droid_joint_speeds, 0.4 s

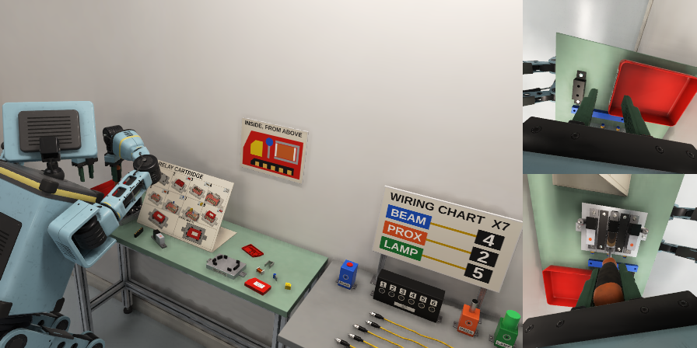R joints 142 0 -84 75 -72 100 -34, 478 67 183, 0 0 -100, -93 -37 0, 29. L joints 136 54 -85 112 105 -102 -30, 461 261 132, 0 0 -100, 100 1 0, 40. Torso joints 337. Base. Camera -689 -1332 979, 80 44 -40, 51 -86 6

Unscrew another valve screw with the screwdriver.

[-0.10, 0.00, 0.13, 0.01, -0.12, 0.10, -2.21, 1.00, 0.00, 0.00, 0.00, 0.00, 0.00, 0.00, 0.00, 0.64, 0.000, 0.000, 0.000, 0.000]
